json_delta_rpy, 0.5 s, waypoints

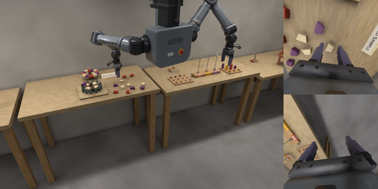R -111 -577 1108, 0 0 -100, -94 34 0, 94. L 487 209 948, 0 0 -100, 98 -18 0, 46. Base. Camera -1149 907 1782, 74 -44 -51, -52 -86 -2

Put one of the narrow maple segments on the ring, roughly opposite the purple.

{"right": {"position": {"x": -0.1, "y": 0.4, "z": 0.0}}, "left": {"position": {"x": -4.3, "y": -36.1, "z": -40.0}, "rotation": {"roll": -0.2, "pitch": -0.2, "yaw": -15.0}}}
